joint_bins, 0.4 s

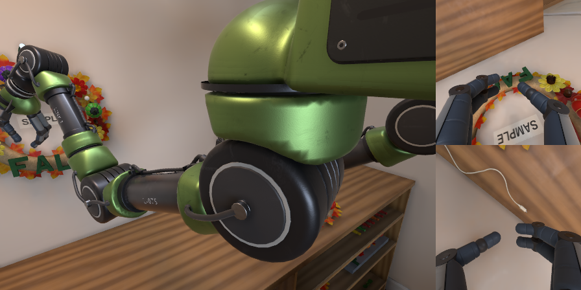R joints -6 47 65 -33 -71 -125, 822 -198 178, 27 0 -96, -69 70 -19, 22, tips 0 -20 129, 12 19 130, -12 19 130. L joints 20 65 82 -25 -92 -145, 735 509 464, 36 11 -93, 41 87 26, 30, tips 0 24 146, 12 -23 147, -12 -23 146. Torso joints 596. Base. Camera -67 386 630, 80 -51 -31, -54 -84 -3

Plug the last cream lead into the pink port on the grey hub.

128 126 128 128 130 129 45 128 128 128 128 128 128 128 128 128 128 126 130 128 128 128 61 128 128 128 128 128 128 128 128 128 98 128 128 128
